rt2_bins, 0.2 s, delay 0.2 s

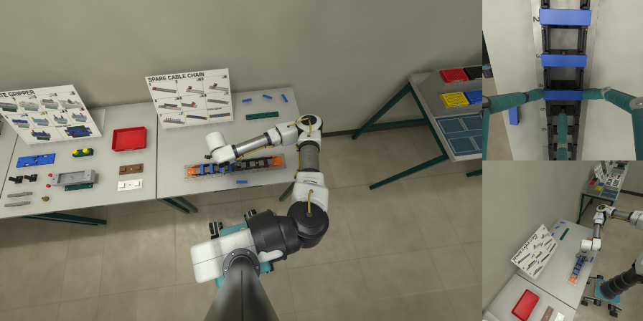R 411 -85 43, -3 -19 -98, 78 -61 10, 48, tips 0 -37 199, 32 20 200, -14 8 195. Base. Camera 34 -22 1094, 34 -10 -93, -28 -96 0

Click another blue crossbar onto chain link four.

0 128 128 127 128 128 128 206 128 118 129 138 140 131 128 128 128 128 128 128
